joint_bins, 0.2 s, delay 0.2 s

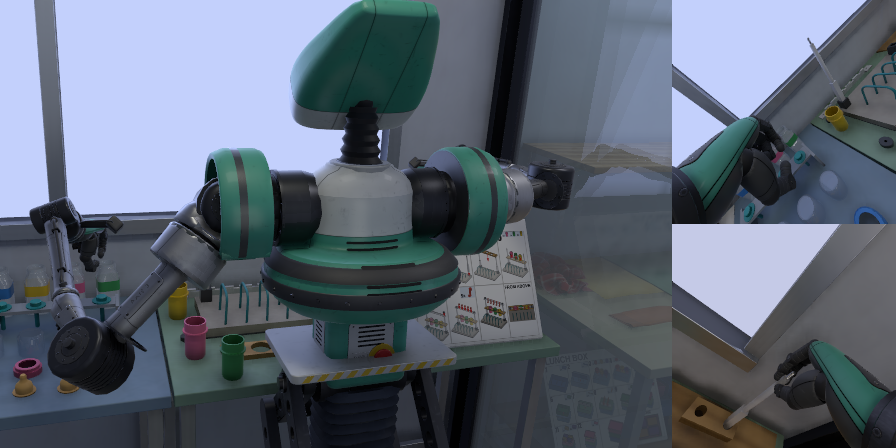R joints 89 70 -86 82 70 -36 22, 644 -430 242, 29 -1 -96, 96 0 29, 3, tips 15 38 124, 23 55 125, 6 58 125, -9 40 58, -21 40 53. L joints -18 41 41 120 75 -66 -26, 415 421 195, 29 -10 -95, -90 31 -31, 6, tips 18 -32 106, 18 -63 108, 7 -43 74, -10 -40 66, -21 -39 60. Torso joints 289. Base. Camera -945 391 724, 89 -33 -31, -32 -94 6

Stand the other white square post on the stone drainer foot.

133 128 132 129 131 119 124 0 128 128 128 128 128 128 128 128 128 127 129 127 128 128 128 128 128 128 128 128 128 128 17 128 128 128 128 128 128 128 128 128 128 128 128 128 128 128 128 128 128 128
